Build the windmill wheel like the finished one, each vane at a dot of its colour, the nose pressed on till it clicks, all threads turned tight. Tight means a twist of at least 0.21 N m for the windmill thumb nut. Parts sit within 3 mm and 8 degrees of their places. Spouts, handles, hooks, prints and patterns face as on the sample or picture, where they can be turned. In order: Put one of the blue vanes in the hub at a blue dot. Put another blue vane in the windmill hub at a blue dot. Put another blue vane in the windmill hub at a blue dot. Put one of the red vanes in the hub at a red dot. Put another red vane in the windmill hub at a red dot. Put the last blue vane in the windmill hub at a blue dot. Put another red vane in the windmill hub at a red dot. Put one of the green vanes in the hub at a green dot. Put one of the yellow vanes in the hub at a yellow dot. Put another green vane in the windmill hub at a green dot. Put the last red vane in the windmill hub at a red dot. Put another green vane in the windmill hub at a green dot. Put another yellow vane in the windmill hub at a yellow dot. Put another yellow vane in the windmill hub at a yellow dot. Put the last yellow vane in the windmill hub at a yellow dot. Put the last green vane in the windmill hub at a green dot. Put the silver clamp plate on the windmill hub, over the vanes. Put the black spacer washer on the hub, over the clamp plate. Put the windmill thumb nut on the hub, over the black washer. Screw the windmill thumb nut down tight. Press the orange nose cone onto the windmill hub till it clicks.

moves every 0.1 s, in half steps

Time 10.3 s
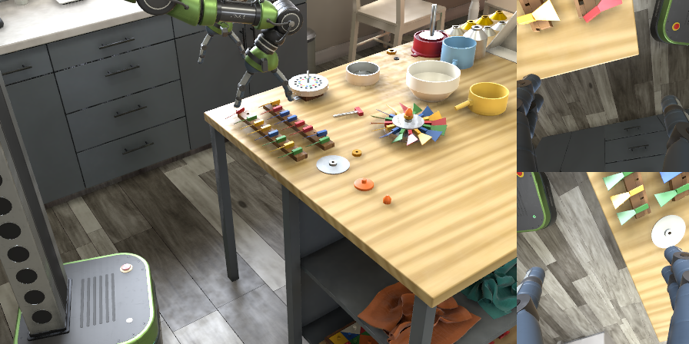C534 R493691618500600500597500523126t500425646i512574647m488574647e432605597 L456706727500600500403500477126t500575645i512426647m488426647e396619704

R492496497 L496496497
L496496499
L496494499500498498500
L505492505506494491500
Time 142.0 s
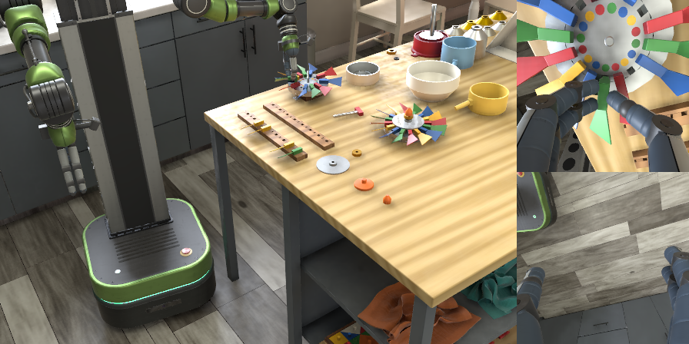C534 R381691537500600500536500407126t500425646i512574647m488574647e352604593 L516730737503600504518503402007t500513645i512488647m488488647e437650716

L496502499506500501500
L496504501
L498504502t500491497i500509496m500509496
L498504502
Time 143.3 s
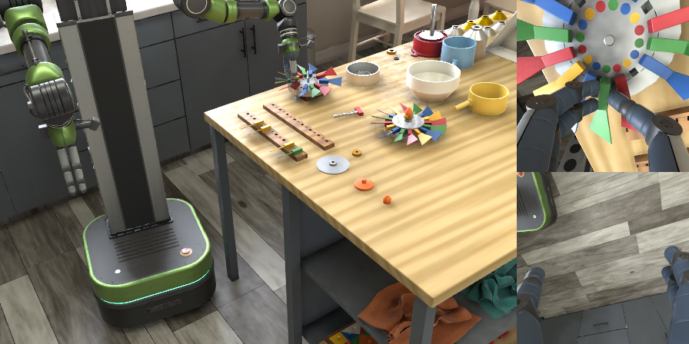C534 R381691537500600500536500407126t500425646i512574647m488574647e352604593 L516733737503600506518506402008t500514646i512489646m488489647e437650715

Lt500502500i500498500m500498500
L498496500t500503500i500497500m500497500
L498494500t500505500i500496500m500496500
L498488498t500506500i500495500m500495500
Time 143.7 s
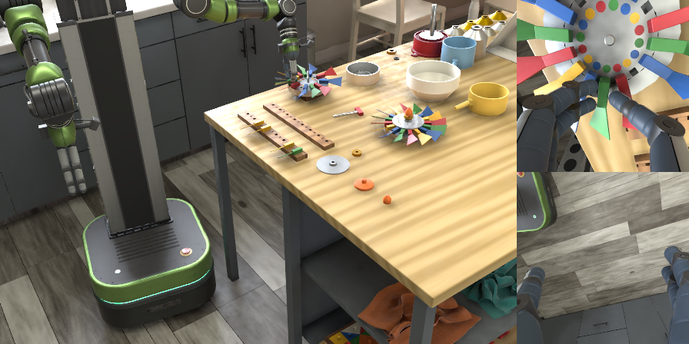C534 R381691537500600500536500407126t500425646i512574647m488574647e352604593 L516732737503600507518506402013t500516645i512485646m488485647e437650715

L499482496498500500500t500506500
L498482487492500499500i500498500
L497486481488500498500t500500501
L498496479488500498500t500498500
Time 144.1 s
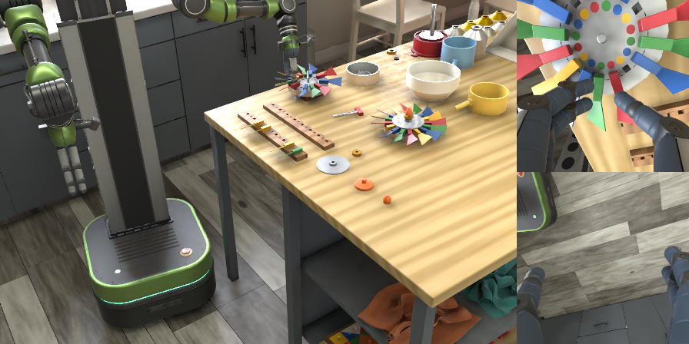C534 R381691537500600500536500407126t500425646i512574647m488574647e352604593 L516730735503600503518502402022t500521645i512482647m488482647e436650715

L499504486490500498500t500498500m500500499
L499510492
L498512498
L498510500
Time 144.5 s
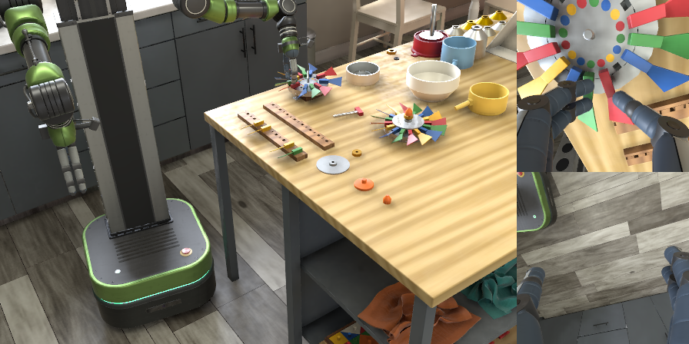C534 R381691537500600500536500407126t500425646i512574647m488574647e352604593 L516731733504600499518498402020t500519645i512482647m488482646e436650715

hold
L498496502
L498486500
L496480497
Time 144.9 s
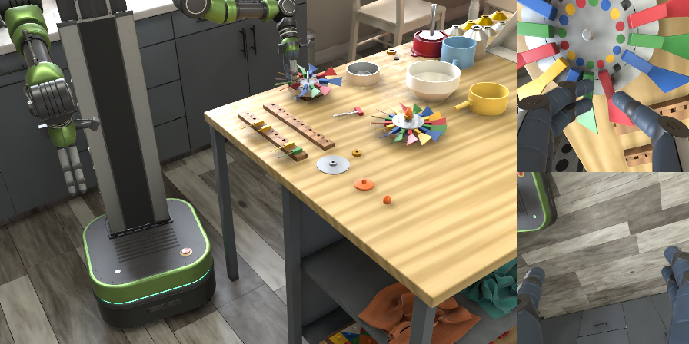C534 R381691537500600500536500407126t500425646i512574647m488574647e352604593 L516731733504600499518498402020t500519645i512482647m488482646e436650715

L493478493500498500500
L486484475500494500500
L478490453502490500500
L467496425502486502500
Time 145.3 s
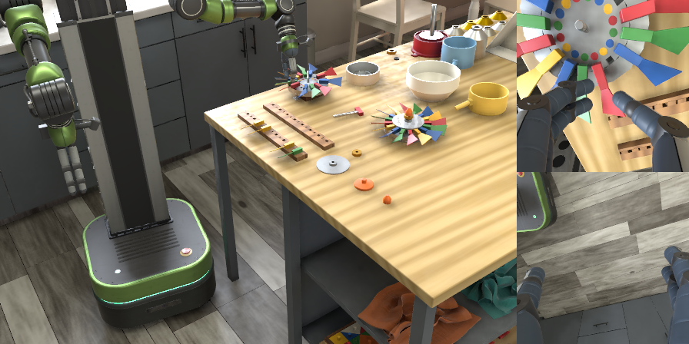C534 R381691537500600500536500407126t500425646i512574647m488574647e352604593 L514729729504600499521499402020t500519645i512482647m488482646e432651713

L458498403502482502500
L451498388502480502500
L448498381502478502500
L448498381502478502500
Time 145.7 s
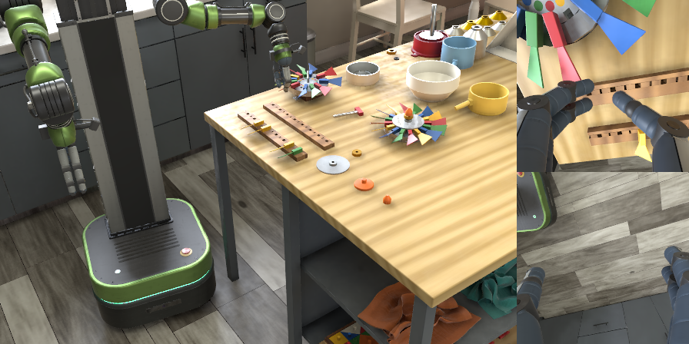C534 R381691537500600500536500407126t500425646i512574647m488574647e352604593 L507729711502600502532501405020t500519645i512482647m488482646e419652707

L448500381500476502500
L448500381500476502500
L450500381500476502500
L453500386500478502500
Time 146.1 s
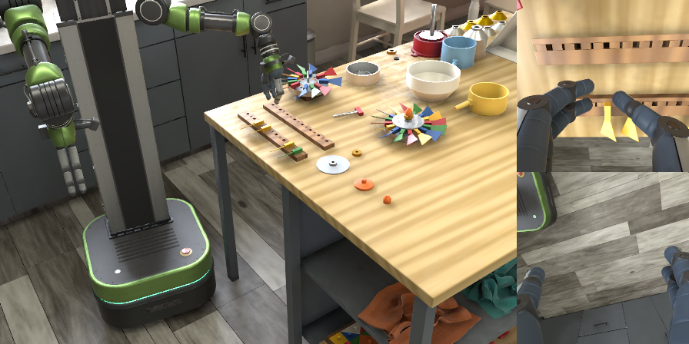C534 R381691537500600500536500407126t500425646i512574647m488574647e352604593 L498729689500600503545503411020t500519645i512482647m488482646e407651708

L457504397500482502500
L465524421500486502500
L475542447500490500500
L485550473
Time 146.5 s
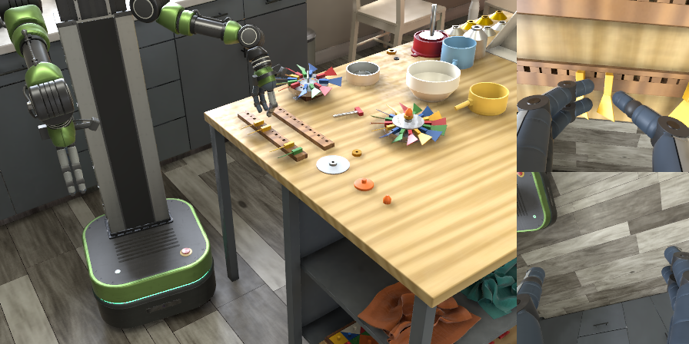C534 R381691537500600500536500407126t500425646i512574647m488574647e352604593 L492732674498600504554504416020t500519645i512482647m488482646e405650712

L494540489
L498524498
hold
hold
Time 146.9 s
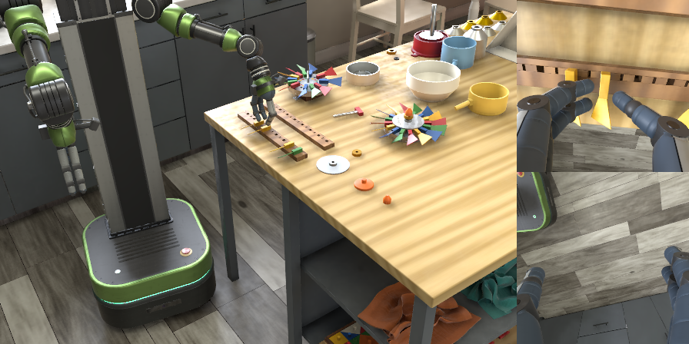C534 R381691537500600500536500407126t500425646i512574647m488574647e352604593 L491738672498600504554504416020t500519645i512482647m488482646e406651712

hold
L500506502
L500514502498498500500
L502522502
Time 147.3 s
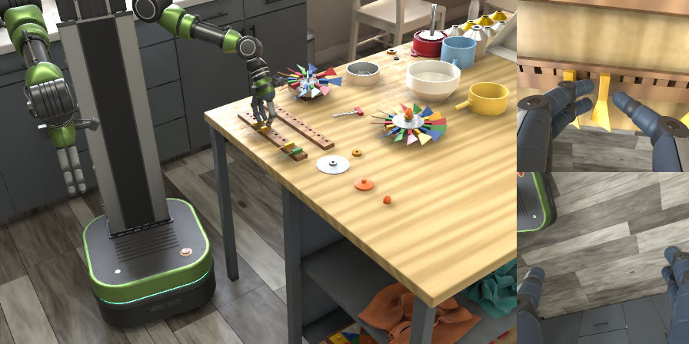C534 R381691537500600500536500407126t500425646i512574647m488574647e352604593 L491739672498600503555503416020t500519645i512482647m488482646e406651712

L500526502
L500522502500500500500
L498516502
L500508502
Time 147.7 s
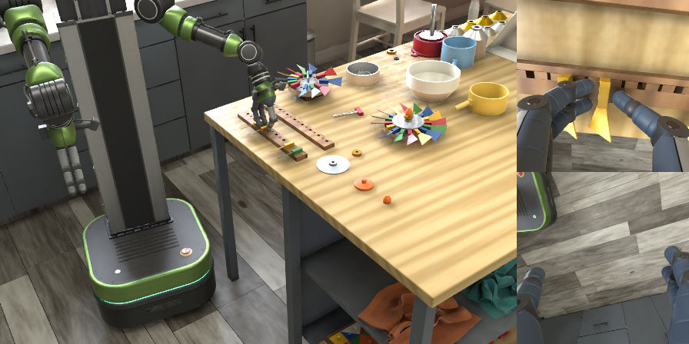C534 R381691537500600500536500407126t500425646i512574647m488574647e352604593 L491743673498600503555503416020t500519645i512482647m488482646e408651711

hold
hold
hold
Lt500495500i500505500m500504500
hold
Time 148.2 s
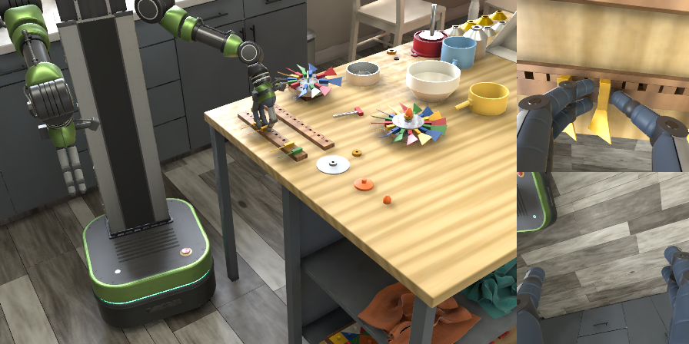C534 R381691537500600500536500407126t500425646i512574647m488574647e352604593 L491743673498600503555503417016t500517645i512484647m488483646e408651711

Lt500495500i500505500
Lt500495500i500505500m500504500
Lt500495500i500505500m500504500
Lt500501500i500501500m500504500
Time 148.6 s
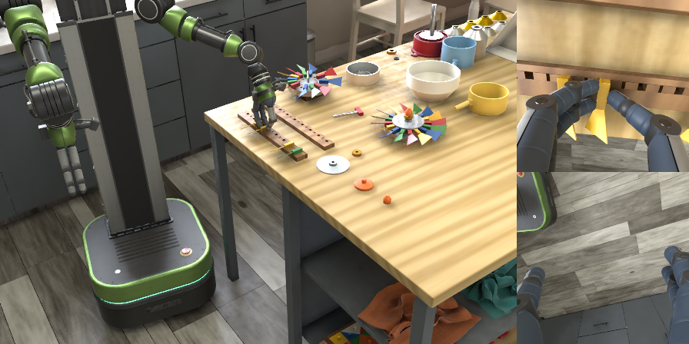C534 R381691537500600500536500407126t500425646i512574647m488574647e352604593 L491743673498600503555503417009t500513646i512488647m488486647e408651711

Lt500497498i500503498m500502499
Lt500493496i500506497m500504498
Lt500489495i500507497m500505497
Lt500490496
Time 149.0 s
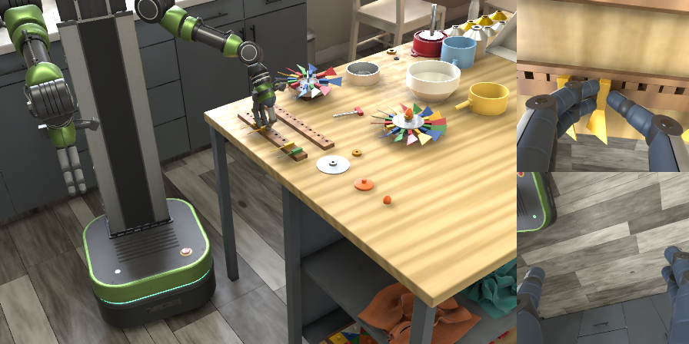C534 R381691537500600500536500407126t500425646i512574647m488574647e352604593 L491743673498600503555503417008t500512644i512488646m488487646e408651711

L498496502t500491497m500506498
L498494502i500507497
L498482502
L498464502
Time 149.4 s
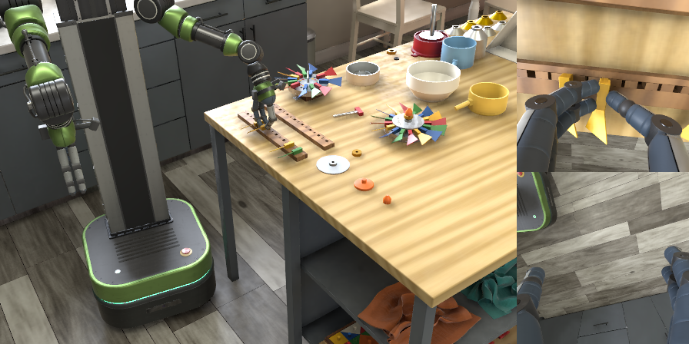C534 R381691537500600500536500407126t500425646i512574647m488574647e352604593 L491742673498600503555503417007t500512645i512488646m488486646e408651711

L501444504
L504428511500498500500
L513422529500494500500
L525426551500490500500
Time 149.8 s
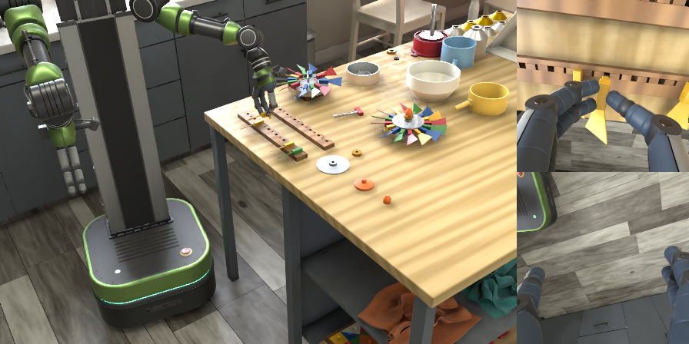C534 R381691537500600500536500407126t500425646i512574647m488574647e352604593 L493730675499600503557503418007t500512645i512488646m488486646e404650712

L537442576502486500500
L550462594502482498500
L556480605502480498500
L560492610502478498500
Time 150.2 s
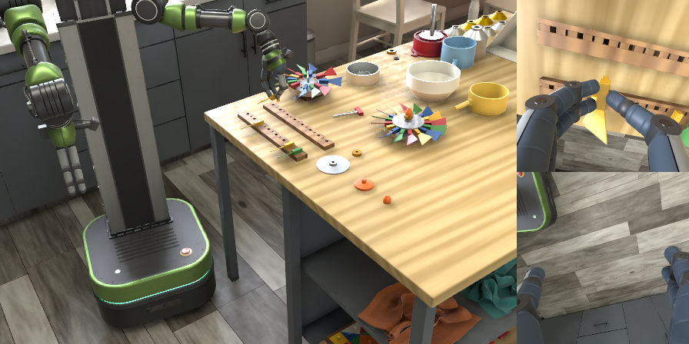C534 R381691537500600500536500407126t500425646i512574647m488574647e352604593 L501723691499600503565503424007t500512645i512488646m488486646e405651709

L561498612502478498500
L561500612502476498500
L561500612502478498500
L559498612504478499500
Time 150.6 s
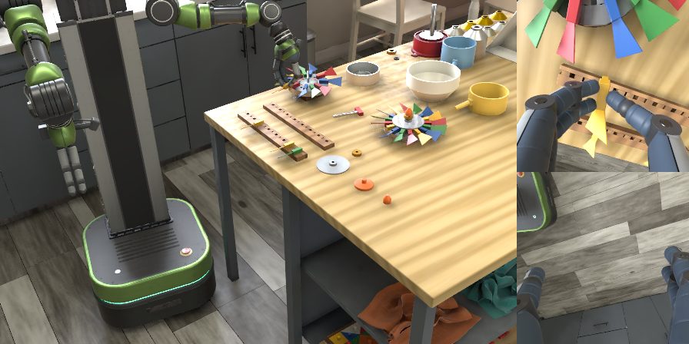C534 R381691537500600500536500407126t500425646i512574647m488574647e352604593 L512724711499600503575503434007t500512645i512488646m488486646e414652706

L556498605504480499500
L548498594502482498500
L536508571502486498500
L522522547502490498500
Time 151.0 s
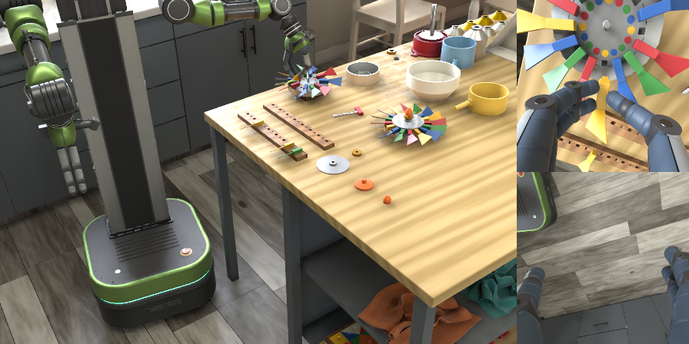C534 R381691537500600500536500407126t500425646i512574647m488574647e352604593 L521724726499600504581503442007t500512645i512488646m488486646e425652709

L512534524502494498500
L504534511
L499526504
L498514502
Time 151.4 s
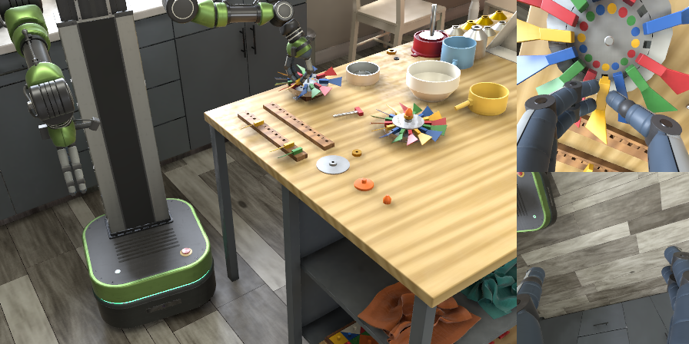C534 R381691537500600500536500407126t500425646i512574647m488574647e352604593 L522730728499600505583503444007t500512645i512488646m488486646e428651710

hold
hold
hold
L498498502500498500500t500493497m500507497
L498498500500494500500
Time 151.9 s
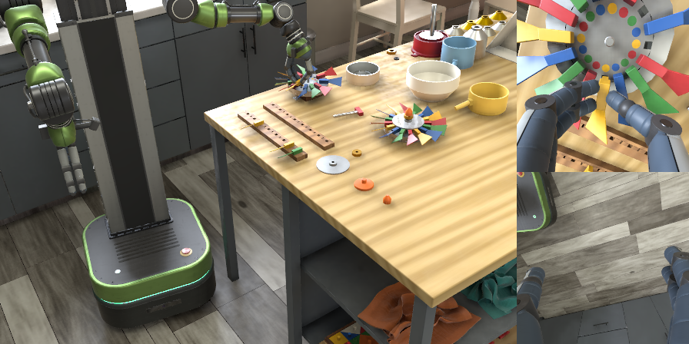C534 R381691537500600500536500407126t500425646i512574647m488574647e352604593 L522730728499600505583503444007t500512645i512488646m488487646e428651710

L498498500500492500500
L496498499500492500500
hold
hold
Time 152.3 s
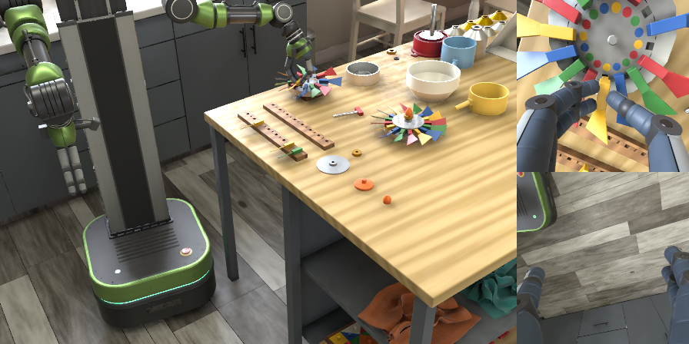C534 R381691537500600500536500407126t500425646i512574647m488574647e352604593 L522730728499600505585504448007t500512645i512488646m488487646e428651710

hold
L498500502
L498502502
L498504502
L498504502
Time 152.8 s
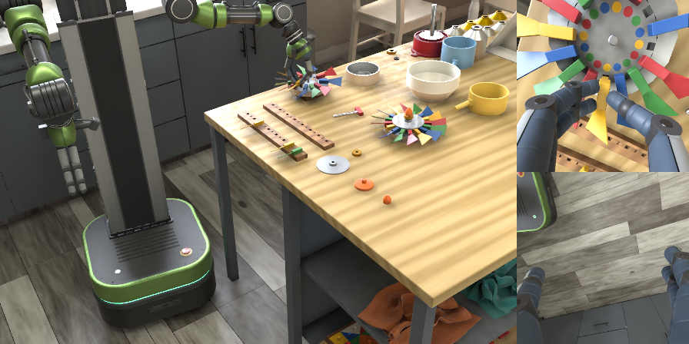C534 R381691537500600500536500407126t500425646i512574647m488574647e352604593 L522731728499600505585504448007t500512645i512488646m488487646e428651710

L498504502
L500504502
L500506500
hold
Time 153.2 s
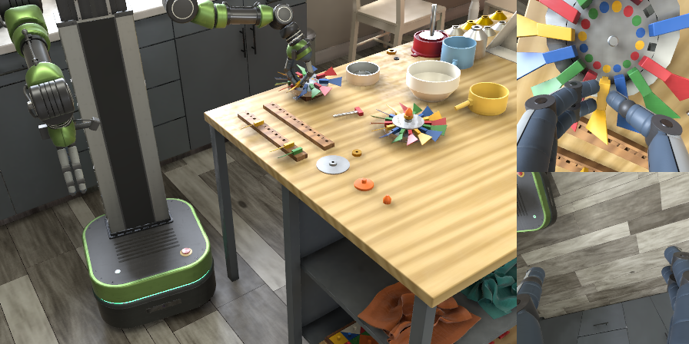C534 R381691537500600500536500407126t500425646i512574647m488574647e352604593 L522732728499600505585504448007t500512645i512488646m488487646e428651710

L498502500
L498500502
hold
hold
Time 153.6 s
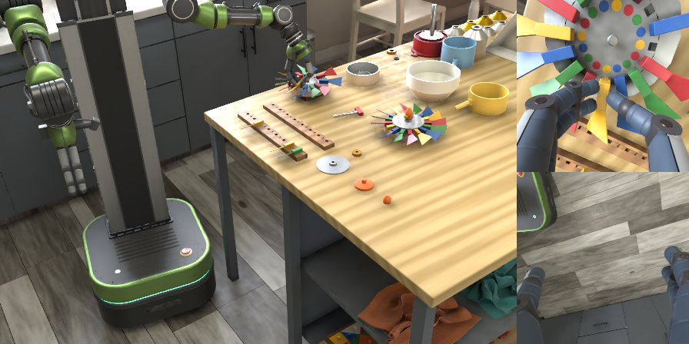C534 R381691537500600500536500407126t500425646i512574647m488574647e352604593 L522733728499600505585504448007t500512645i512488646m488487646e428651710

hold
L498500502t500496499i500504499m500503499
Lt500499500i500501500m500501500
Lt500502500i500498500m500498500
Lt500503500i500497500m500497500
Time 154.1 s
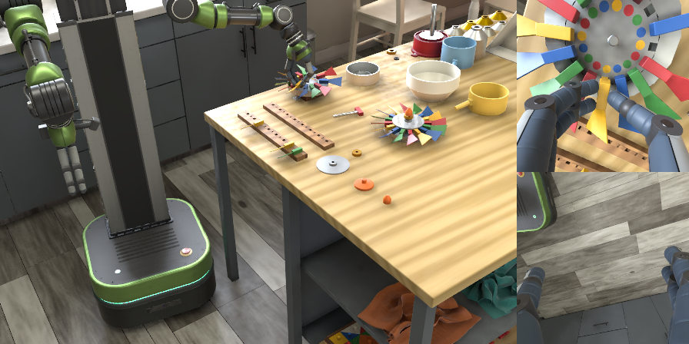C534 R381691537500600500536500407126t500425646i512574647m488574647e352604593 L522733728499600505585504448010t500514645i512487646m488485646e428651710

L498496502t500504500i500496500m500496500
L498492500t500503500
L500486500t500503500m500500499
L503482496498502498500m500501500
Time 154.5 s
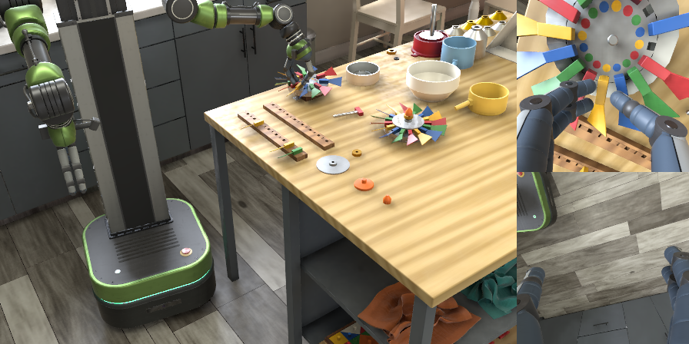C534 R381691537500600500536500407126t500425646i512574647m488574647e352604593 L522731728499600505585503448016t500517645i512484646m488483646e428651710

L507484493497504495500i500499500
L513488486495508493500t500501500i500499500m500499501
L513496486495508493500i500499500
L510504490495506495500t500501500i500499500
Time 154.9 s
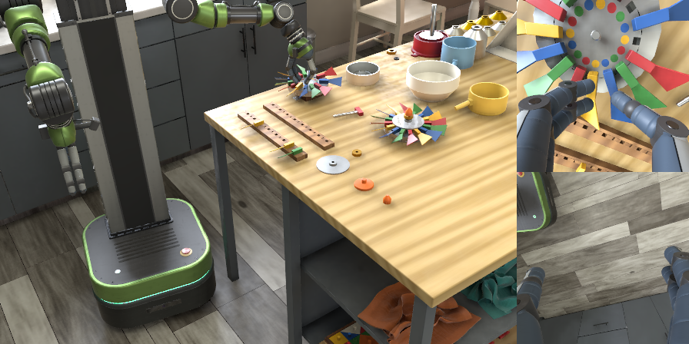C534 R381691537500600500536500407126t500425646i512574647m488574647e352604593 L524730725503600503583499444018t500518645i512483647m488483646e428651710

L505510495
L500512498
L498512500
hold
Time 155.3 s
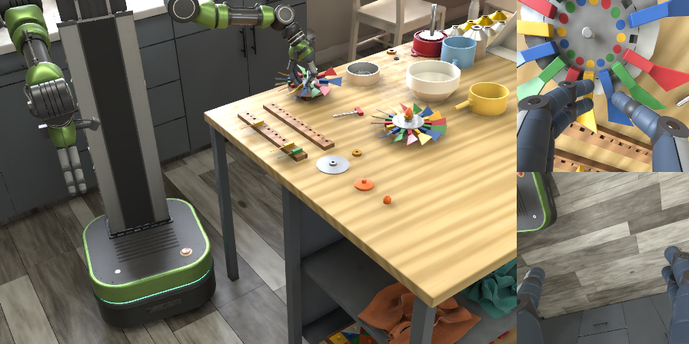C534 R381691537500600500536500407126t500425646i512574647m488574647e352604593 L525732725503600502583498444019t500519645i512482647m488483646e429651710

L498496502
L498486502m500499500
L496478499
L495478491500502500500
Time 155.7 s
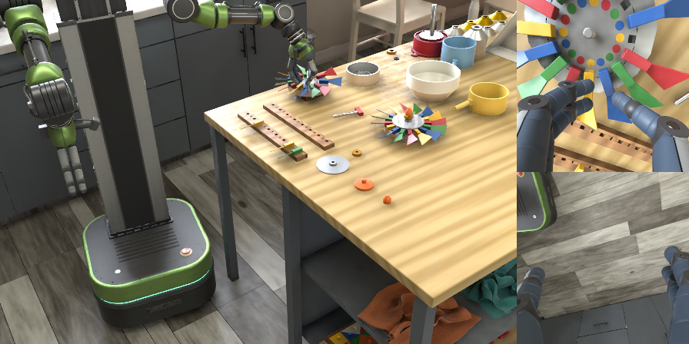C534 R381691537500600500536500407126t500425646i512574647m488574647e352604593 L525730724504600502583498444019t500519645i512482647m488482647e429651710

L491484468500506500500
L488490441500510500500
L482496409500512502500
L475498388500516502500
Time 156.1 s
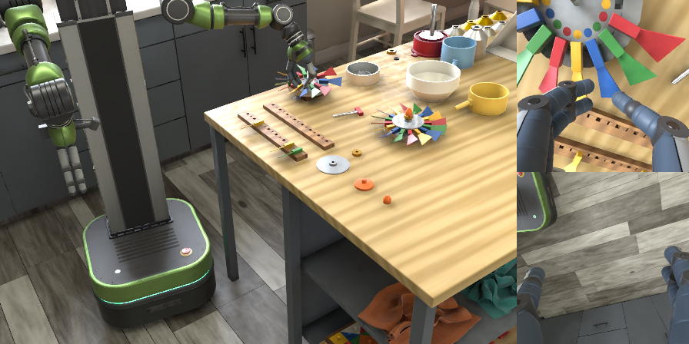C534 R381691537500600500536500407126t500425646i512574647m488574647e352604593 L523729713503600502579499439019t500519645i512482647m488482647e425652708

L472500373499518504500
L472498369500520502500
L473498367500520502500
L473498367500520502500
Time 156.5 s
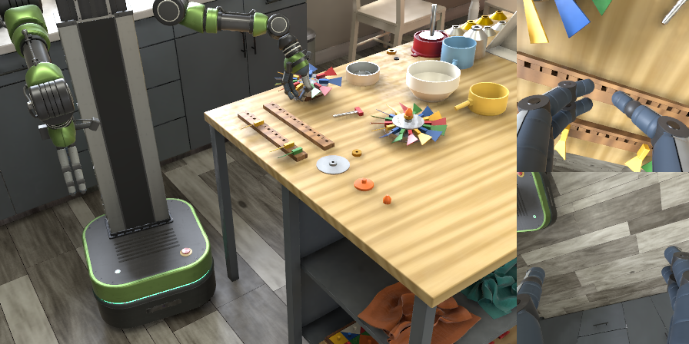C534 R381691537500600500536500407126t500425646i512574647m488574647e352604593 L518729690502600502571501430019t500519645i512482647m488482647e421652707

L473498367499518504500
L471500367499518504500
L473498367499520504500
L473498367500520502500
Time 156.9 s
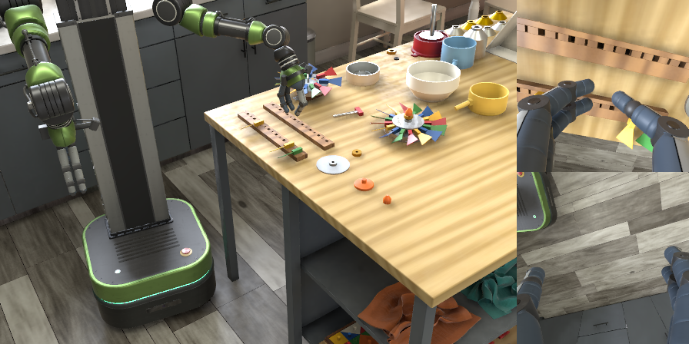C534 R381691537500600500536500407126t500425646i512574647m488574647e352604593 L514729667500600503563503422019t500519645i512482647m488482647e423652706

L474498371498518502500
L474504384498516502500
L482520409498514502500
L485540436500510502500
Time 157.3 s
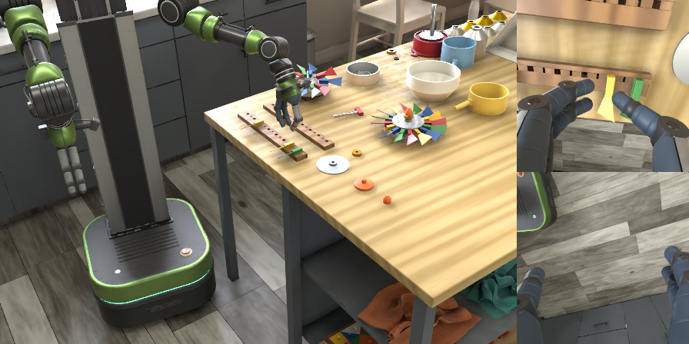C534 R381691537500600500536500407126t500425646i512574647m488574647e352604593 L510731647499600503555503417019t500519645i512482647m488482647e428651703

L492548466
L495542485
L498526498
hold
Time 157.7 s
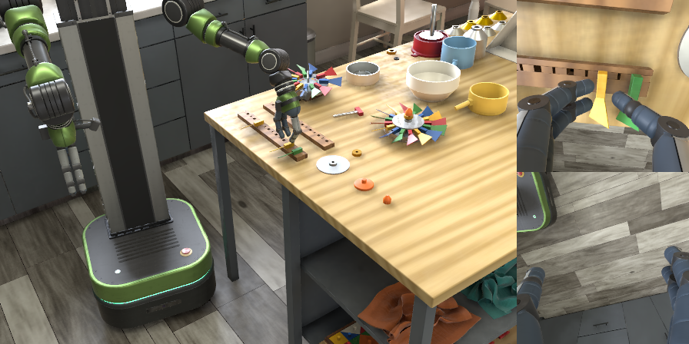C534 R381691537500600500536500407126t500425646i512574647m488574647e352604593 L509738644498600503554504416019t500519645i512482647m488482647e432651700

hold
hold
L497506504
L497514506500498500500
L497520508
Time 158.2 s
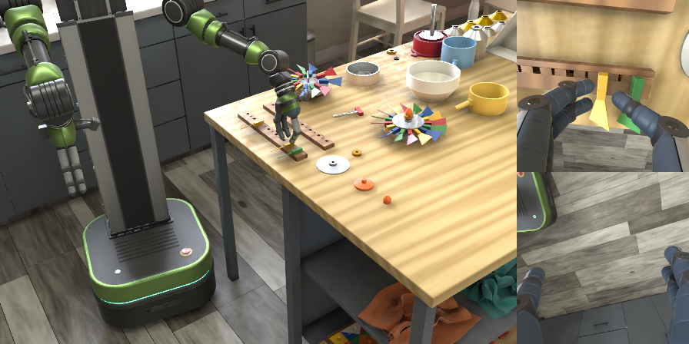C534 R381691537500600500536500407126t500425646i512574647m488574647e352604593 L509739644498600503554503416019t500519645i512482647m488482647e432651700

L497522506
L497520504
L498516502
hold
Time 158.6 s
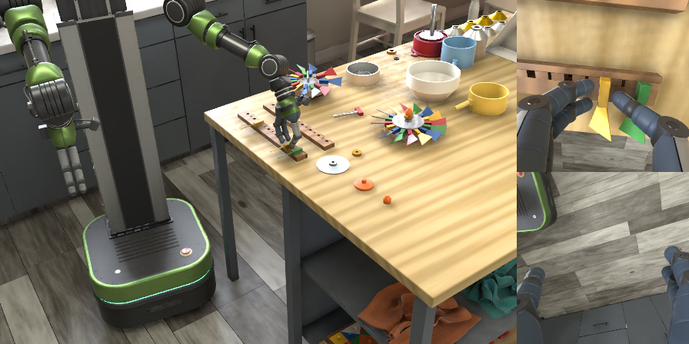C534 R381691537500600500536500407126t500425646i512574647m488574647e352604593 L509743645498600503555504416019t500519645i512482647m488482647e433650699

hold
L498500502
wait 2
Lt500497500i500504500m500504500
Lt500496500i500505500m500505500
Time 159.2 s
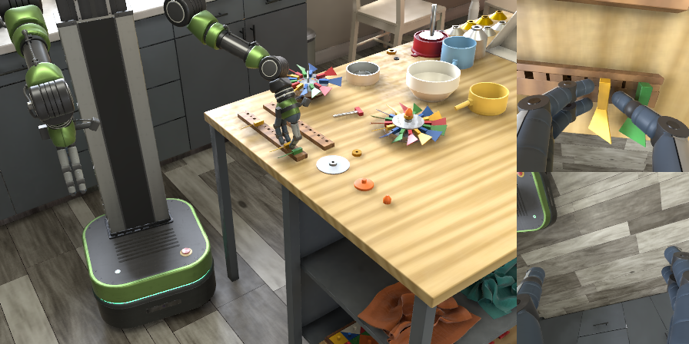C534 R381691537500600500536500407126t500425646i512574647m488574647e352604593 L509744645498600503555503416018t500518645i512483647m488482647e433650699

Li500505500m500505500
Lt500496501i500505500m500505500
Lt500496500i500505500m500505500
Lt500501500i500502500m500505500
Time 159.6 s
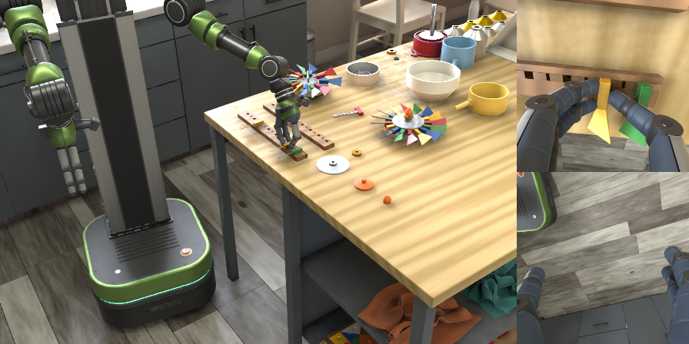C534 R381691537500600500536500407126t500425646i512574647m488574647e352604593 L509743645498600503555503416009t500514646i512488647m488488647e433650699

Lt500497499i500503499m500502499
Lt500493497i500505498m500504498
Lt500489496i500507497m500505497
L500494502t500490496m500506497
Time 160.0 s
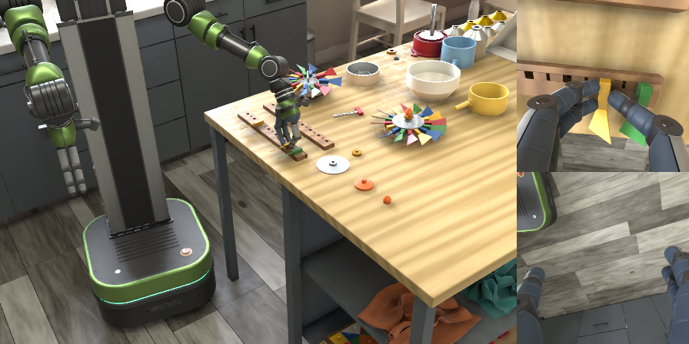C534 R381691537500600500536500407126t500425646i512574647m488574647e352604593 L509744645498600503555503416008t500513645i512489647m488488647e433650699

L500486502i500508497m500508497
L498470502
L498450502
L501430506498506500500
